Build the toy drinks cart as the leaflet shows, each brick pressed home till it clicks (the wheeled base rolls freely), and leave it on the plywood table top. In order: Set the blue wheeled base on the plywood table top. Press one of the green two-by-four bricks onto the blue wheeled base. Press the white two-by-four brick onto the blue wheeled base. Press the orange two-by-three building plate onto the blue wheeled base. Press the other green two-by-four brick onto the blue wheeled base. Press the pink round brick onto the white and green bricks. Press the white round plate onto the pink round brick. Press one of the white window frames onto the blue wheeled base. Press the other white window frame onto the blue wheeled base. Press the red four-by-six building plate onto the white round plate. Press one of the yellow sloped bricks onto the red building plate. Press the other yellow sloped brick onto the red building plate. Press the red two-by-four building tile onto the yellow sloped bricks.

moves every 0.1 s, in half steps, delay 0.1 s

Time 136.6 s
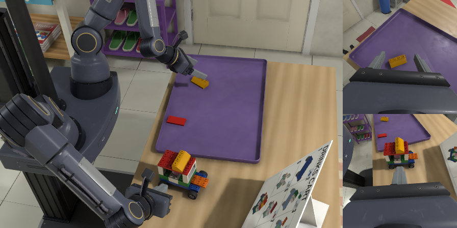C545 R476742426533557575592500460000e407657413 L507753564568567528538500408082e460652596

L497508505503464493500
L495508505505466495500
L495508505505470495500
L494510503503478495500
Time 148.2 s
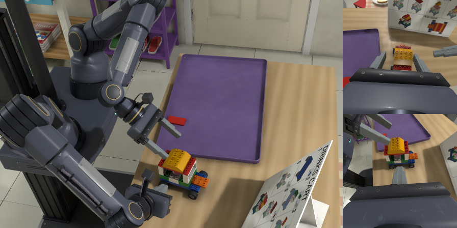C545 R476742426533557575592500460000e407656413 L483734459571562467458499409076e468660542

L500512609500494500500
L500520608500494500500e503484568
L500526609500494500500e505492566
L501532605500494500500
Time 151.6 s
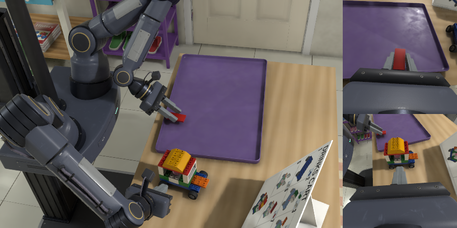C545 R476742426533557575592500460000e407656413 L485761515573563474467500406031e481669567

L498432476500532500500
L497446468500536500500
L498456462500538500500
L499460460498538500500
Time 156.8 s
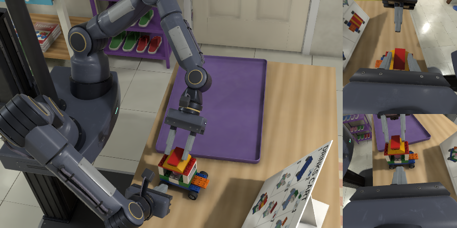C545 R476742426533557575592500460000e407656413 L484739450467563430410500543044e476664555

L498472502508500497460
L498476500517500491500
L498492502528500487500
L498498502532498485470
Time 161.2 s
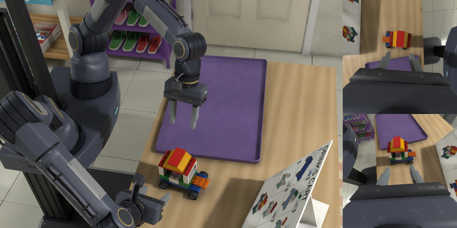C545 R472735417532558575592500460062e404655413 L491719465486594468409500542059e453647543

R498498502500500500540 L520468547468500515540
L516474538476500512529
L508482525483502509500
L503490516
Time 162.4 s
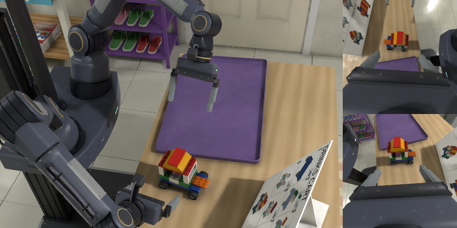C545 R472735417532558575592500460110e404655413 L496713475475582449410500543110e458646561

hold
hold
hold
hold
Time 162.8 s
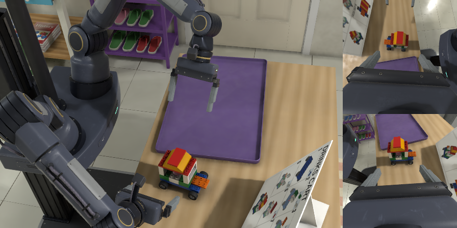C545 R472735417532558575592500460110e404655413 L496713475475582449410500543110e458646561

done
